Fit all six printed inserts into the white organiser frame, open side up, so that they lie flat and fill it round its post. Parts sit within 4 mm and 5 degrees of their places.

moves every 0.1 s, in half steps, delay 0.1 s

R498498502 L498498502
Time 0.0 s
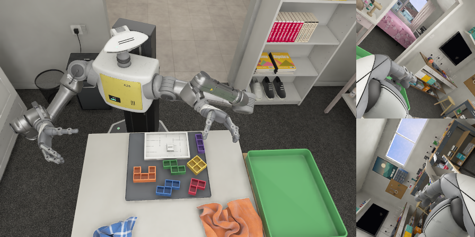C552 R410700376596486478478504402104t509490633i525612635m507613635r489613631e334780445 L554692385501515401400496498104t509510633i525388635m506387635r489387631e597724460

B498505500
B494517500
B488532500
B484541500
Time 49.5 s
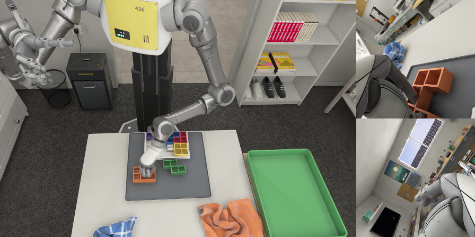C552 R431600379596486478478504402104t509490633i525612635m507613635r489613631e356680447 L484761377509596473562516577005t516464634i517435635m507453581r489457572e566711462

Lt500497499i500502499m500500499r500500499
Lt501491498i501505498m500500497r500500497
L500496502t501492498m500500496
L500482502t500495499r500500497
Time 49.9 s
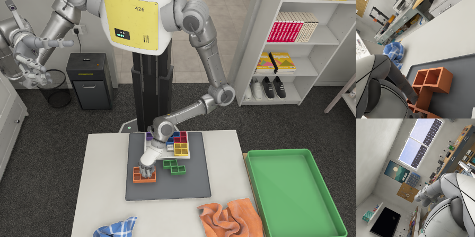C552 R431600379596486478478504402104t509490633i525612635m507613635r489613631e356680447 L484761377509596473562516577003t516463634i517436635m507452578r489456569e566711462

L500464504498502500500t500495499i501506498m500500497r500500497
L501446508500508500500t500495499m500500497r500500497
L501438514500518500500t500494498m500500497r500500497
L504450522500528498500t500492498i501507498m500500497r500499497
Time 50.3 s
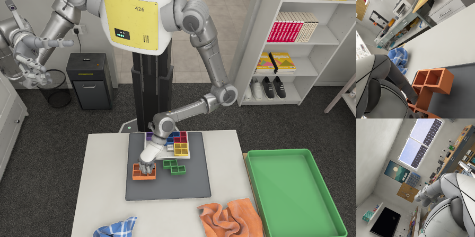C552 R431600379596485478478504402104t509490633i525612635m507613635r489613631e356680447 L484753378508596472565517574003t516464634i517437635m507452575r489456566e568709460

L505472526500536500500t500491498i501508498m500500497r500499497
L507488527500540500500t500490497i501510497m500500497r500499497
L507496529500540500500t501488496i502511496m500500497e556440458
L505498530502540502500t501487496i502513495m500500497r500499498e552438455
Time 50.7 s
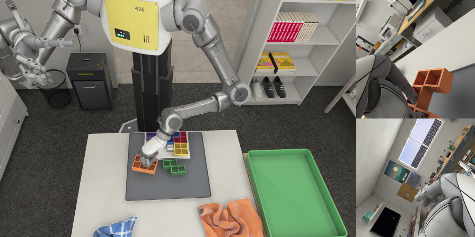C552 R431600379596486478478504402104t509490633i525612635m507613635r489613631e356680447 L484748384500595470584516552002t516463634i517437635m507452570r489455562e583696452

L505498528502540502500t501487496m500499497
L505498528502540500500t501486496i502513495r500498499
L503498528502542500500t501486495
L503498528500542502500t501486495
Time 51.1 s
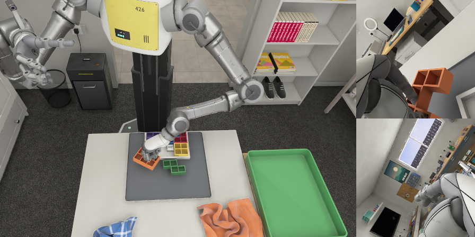C552 R431600379596486478478504403104t509490633i525612635m507613635r489613631e356680447 L485748390492596472595516525002t516462634i517438635m507451567r489453560e591684443

L505500528500540502500t501486495
L505500528502540500500t500486496
L503498528502540500500t500486496
L503498526502540500500t500486495
